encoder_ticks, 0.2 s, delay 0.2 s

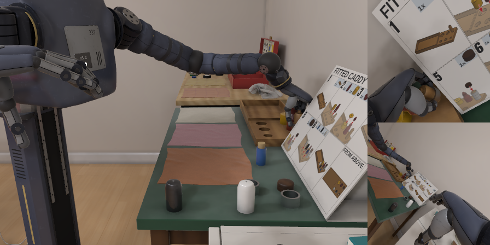R joints 87 114 -86 123 151 -50 -69, 359 -341 1032, 29 41 -87, 50 71 50, 96, tips 15 -12 123, 21 106 124, 4 106 125, -13 107 122, -28 104 102. L joints 41 57 -41 89 39 -67 46, 607 429 823, 0 0 -100, -93 -37 0, 35, tips 15 -20 124, 24 -70 125, 6 -70 126, -10 -43 56, -22 -42 51. Torso joints 638. Base. Camera 715 -664 1150, -42 86 -29, 90 43 -3
3034,3344,1073,3450,3763,1477,1266,96,15,-12,123,21,106,124,4,106,125,-13,107,122,-28,104,102,2511,2692,1587,3060,2494,1282,2574,35,15,-20,124,24,-70,125,6,-70,126,-10,-43,56,-22,-42,51,638,0,0,2048

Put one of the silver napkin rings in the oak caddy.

3034,3344,1073,3450,3763,1477,1266,96,15,-12,123,21,106,124,4,106,125,-13,107,122,-28,104,102,2507,2690,1586,3057,2490,1288,2575,20,16,-33,122,23,-63,123,6,-63,124,-11,-42,56,-21,-41,51,638,0,0,2048
